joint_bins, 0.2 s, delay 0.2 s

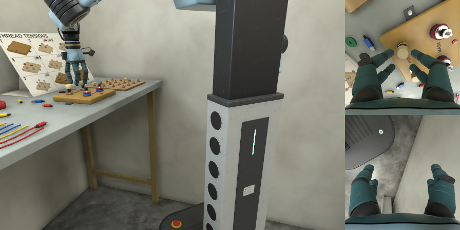R joints -12 5 -11 25 -49 -1 87, 134 -260 528, 22 -1 -98, 88 -42 20, 112, tips 19 -66 131, 19 66 131, -19 66 131, -19 -66 131. L joints 7 57 -14 89 57 -85 28, 421 448 905, 0 0 -100, -94 -35 0, 33, tips 18 24 131, 19 -25 131, -19 -24 131, -19 24 131. Torso joints 829. Base. Camera -653 503 1076, 86 -40 -31, -42 -91 -1

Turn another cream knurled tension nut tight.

128 128 128 128 128 128 128 255 128 128 128 128 128 128 128 128 128 128 128 128 122 113 142 134 114 117 216 75 128 128 128 128 128 128 128 128 128 128 128 128 128 128 128 128
